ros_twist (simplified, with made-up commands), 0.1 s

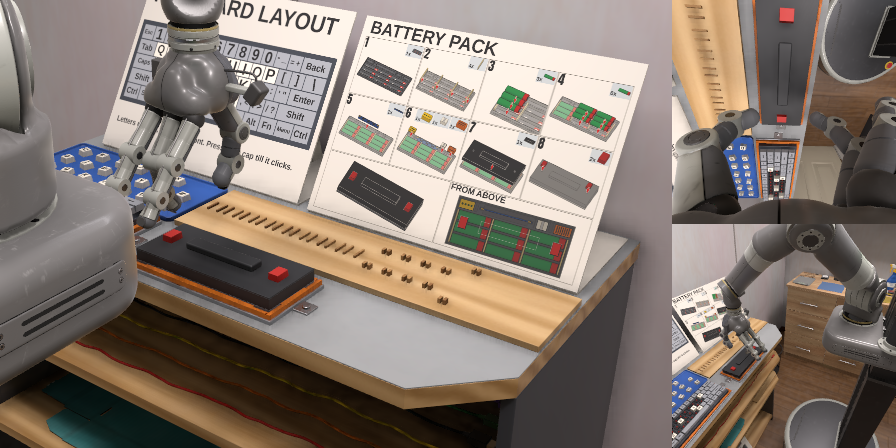R 518 181 120, -2 1 -100, -100 2 2, 67, tips 0 -45 170, 30 118 162, 0 45 175, -30 118 162. Base. Camera -289 -550 589, 76 49 -43, 55 -83 2

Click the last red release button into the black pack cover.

twist: {linear: {x: -0.005, y: -0.036, z: 0.041}, angular: {x: 0.00, y: 0.00, z: 0.00}}
gripper: {position: 0.099}
thumb: {thumb_x: 0.000, thumb_y: 0.000, thumb_z: 0.000}
index: {index_x: 0.000, index_y: 0.000, index_z: 0.000}
middle: {middle_x: 0.000, middle_y: 0.000, middle_z: 0.000}
ring: {ring_x: 0.000, ring_y: 0.000, ring_z: 0.000}
cmd_vel: {linear: {x: 0.000, y: 0.000}, angular: {z: 0.00}}
